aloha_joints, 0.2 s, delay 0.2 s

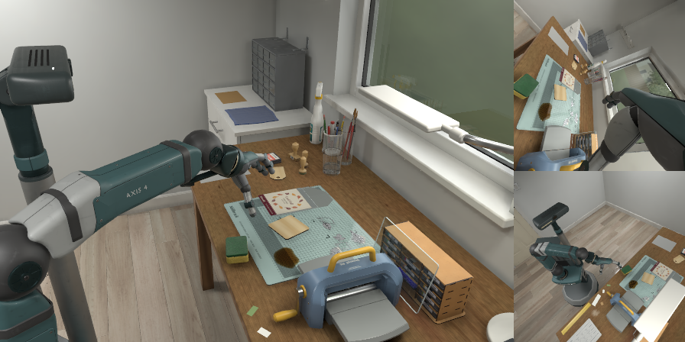R joints -78 -2 94 35 -31, 181 532 340, 38 27 -89, -21 96 20, 96, tips 15 -23 117, 21 116 118, 4 117 119. Torso joints 415. Camera 559 -225 851, -40 78 -47, 89 45 -1
[-1.356, -0.042, 1.636, 0.605, -0.544, 1.00, 0.015, -0.023, 0.117, 0.021, 0.116, 0.118, 0.004, 0.117, 0.119, 0.415]

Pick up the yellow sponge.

[-1.454, 0.088, 1.694, 0.446, -0.623, 1.00, 0.015, -0.023, 0.118, 0.021, 0.116, 0.119, 0.004, 0.118, 0.119, 0.415]
